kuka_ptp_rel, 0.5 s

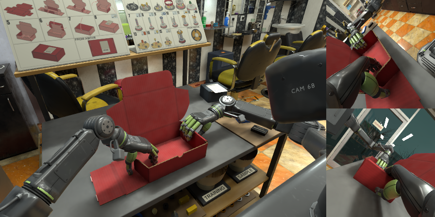R joints 62 49 -59 82 144 -69 -79, 481 -126 890, -4 64 -77, -7 77 64, 17, tips 16 35 124, 21 72 124, 4 61 125, -12 64 121, -27 83 109. L joints 84 44 -75 99 108 -71 -39, 456 102 882, 3 0 -100, 1 100 0, 70, tips 15 -4 125, 21 -89 125, 4 -90 125, -13 -90 121, -28 -92 108. Torso joints 285. Base. Camera 11 252 1366, 77 -41 -49, -49 -87 -3

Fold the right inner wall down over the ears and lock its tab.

R: PTP_REL {A1 12.77, A2 -0.70, A3 -8.78, A4 2.32, A5 -12.87, A6 -0.79, A7 14.67}
R: GRIP(0.6)
R: SET_thumb({thumb_x -0.5, thumb_y -8.8, thumb_z 4.9})
R: SET_index({index_x 0.0, index_y 5.1, index_z 1.4})
R: SET_middle({middle_x -0.3, middle_y 0.9, middle_z 1.0})
R: SET_little({little_x -0.4, little_y -1.2, little_z -0.2})
L: PTP_REL {A1 -1.60, A2 0.15, A3 -0.45, A4 0.11, A5 -1.00, A6 1.22, A7 -0.76}
L: GRIP(70.4)
L: SET_middle({middle_x 1.0, middle_y 1.1, middle_z -0.6})
SET_base({forward -0.1, left 0.0, turn_left 0.05})
